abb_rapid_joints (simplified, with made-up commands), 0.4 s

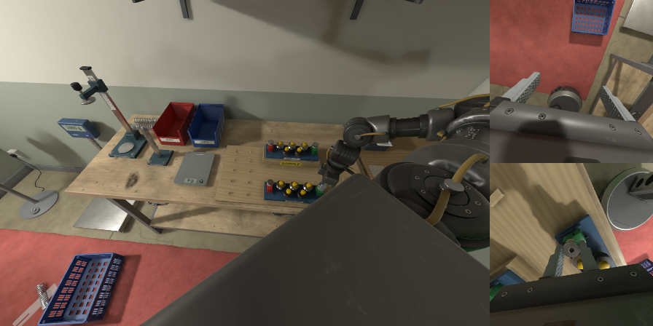R joints 87 93 -120 124 -62 -17 84, 228 -522 84, 0 1 -100, -54 84 1, 29. L joints -68 125 13 45 -49 47 143, 446 758 215, 2 1 -100, 79 -61 1, 110. Torso joints 907. Base. Head -32 52. Camera 89 -41 700, 54 -33 -78, -54 -84 -1
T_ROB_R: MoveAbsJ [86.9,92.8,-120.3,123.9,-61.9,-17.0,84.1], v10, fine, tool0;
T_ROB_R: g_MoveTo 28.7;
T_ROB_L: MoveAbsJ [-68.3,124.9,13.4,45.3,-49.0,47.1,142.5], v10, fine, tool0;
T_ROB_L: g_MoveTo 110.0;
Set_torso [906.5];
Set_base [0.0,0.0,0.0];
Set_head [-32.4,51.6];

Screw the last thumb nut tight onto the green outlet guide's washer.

T_ROB_R: MoveAbsJ [84.6,93.1,-118.3,124.4,-61.3,-17.6,136.9], v30, fine, tool0;
T_ROB_R: g_MoveTo 17.9;
T_ROB_L: MoveAbsJ [-68.2,124.8,13.4,45.5,-49.0,46.9,142.5], v10, fine, tool0;
